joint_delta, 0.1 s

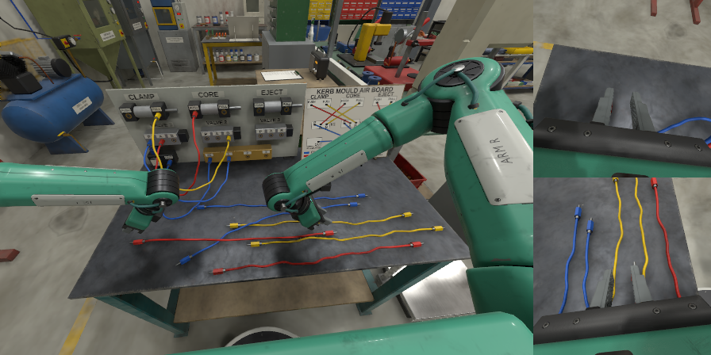R joints 107 20 -127 120 -91 102 -2, 450 -215 875, 7 -72 -69, -99 -11 2, 26. L joints 102 46 -121 122 -109 109 -18, 478 354 880, 4 70 -71, 100 -5 1, 26. Torso joints 569. Base. Head -6 44. Camera 137 -7 1364, 71 -7 -70, -10 -100 0

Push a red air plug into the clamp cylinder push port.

R497526493519512496544500 L506485475495538488559500 B500500500
